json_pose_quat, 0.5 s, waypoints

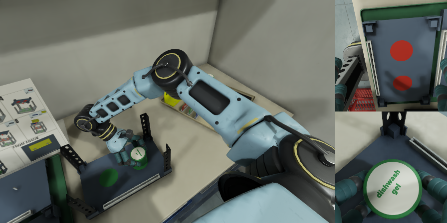R 403 -142 912, -51 -36 -78, -58 81 1, 44, tips 19 -28 130, 19 32 131, -19 30 131, -19 -27 131. L 333 399 1056, -1 -9 -100, 99 -17 0, 112, tips 19 66 131, 19 -66 131, -19 -66 131, -19 66 131. Base. Head -39 46. Camera 116 -49 1445, 54 -44 -72, -63 -78 0
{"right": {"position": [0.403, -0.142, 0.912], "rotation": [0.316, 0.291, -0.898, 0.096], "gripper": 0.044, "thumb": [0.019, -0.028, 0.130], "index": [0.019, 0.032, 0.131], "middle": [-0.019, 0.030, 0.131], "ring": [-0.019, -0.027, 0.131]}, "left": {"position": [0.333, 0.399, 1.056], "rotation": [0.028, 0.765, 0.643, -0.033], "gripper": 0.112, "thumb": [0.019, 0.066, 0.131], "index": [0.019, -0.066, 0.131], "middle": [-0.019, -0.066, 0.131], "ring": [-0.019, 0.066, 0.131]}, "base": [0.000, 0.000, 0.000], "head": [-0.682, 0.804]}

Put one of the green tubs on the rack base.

{"right": {"position": [0.403, -0.142, 0.902], "rotation": [0.314, 0.292, -0.898, 0.095], "gripper": 0.029, "thumb": [0.019, -0.020, 0.128], "index": [0.019, 0.019, 0.128], "middle": [-0.019, 0.015, 0.127], "ring": [-0.019, -0.013, 0.127]}}
